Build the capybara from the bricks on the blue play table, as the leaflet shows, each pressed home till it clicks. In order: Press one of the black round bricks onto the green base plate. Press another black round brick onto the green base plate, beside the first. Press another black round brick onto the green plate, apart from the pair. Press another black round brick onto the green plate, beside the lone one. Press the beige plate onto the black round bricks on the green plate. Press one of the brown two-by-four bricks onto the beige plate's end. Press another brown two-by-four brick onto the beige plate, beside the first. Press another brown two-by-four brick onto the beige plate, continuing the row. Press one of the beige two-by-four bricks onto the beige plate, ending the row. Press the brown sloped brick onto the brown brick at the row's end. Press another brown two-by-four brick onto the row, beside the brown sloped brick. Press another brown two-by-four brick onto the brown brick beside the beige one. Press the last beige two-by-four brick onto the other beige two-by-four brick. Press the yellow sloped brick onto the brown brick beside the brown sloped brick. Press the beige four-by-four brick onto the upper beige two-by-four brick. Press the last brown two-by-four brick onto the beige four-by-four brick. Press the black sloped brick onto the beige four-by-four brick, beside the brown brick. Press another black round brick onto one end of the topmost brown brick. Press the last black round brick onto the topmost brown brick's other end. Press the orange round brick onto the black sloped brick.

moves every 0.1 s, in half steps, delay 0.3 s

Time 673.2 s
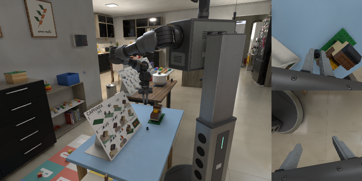C517 R663620587500600500520500598074e712517608 L522618549500600501599500515014e470522534

L527520497
L508524499
L502514499
hold
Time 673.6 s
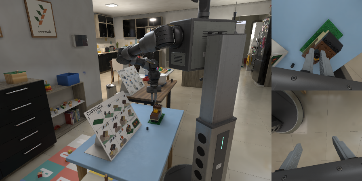C517 R663620587500600500520500598074e712517608 L534618548500600500599500515014e479525542

L500500500
hold
L498504501
L498512501
